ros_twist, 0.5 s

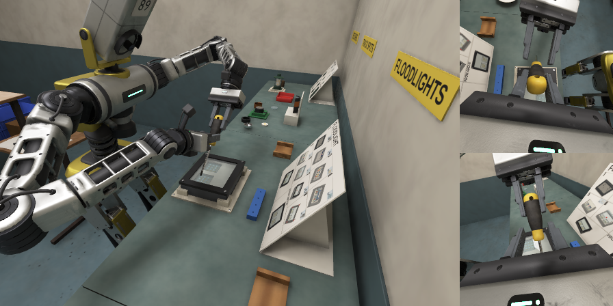R 374 -23 235, 22 93 -28, 97 -21 9, 46. L 383 31 251, -8 -68 -73, -97 21 -9, 32. Base. Camera 613 -647 566, -23 83 -50, 96 28 4

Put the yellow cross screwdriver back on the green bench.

right_twist: {linear: {x: 0.011, y: 0.048, z: -0.016}, angular: {x: 0.00, y: 0.00, z: 0.00}}
right_gripper: {position: 0.046}
left_twist: {linear: {x: 0.000, y: 0.000, z: 0.000}, angular: {x: 0.00, y: 0.00, z: 0.00}}
left_gripper: {position: 0.000}
cmd_vel: {linear: {x: 0.000, y: 0.000}, angular: {z: 0.000}}
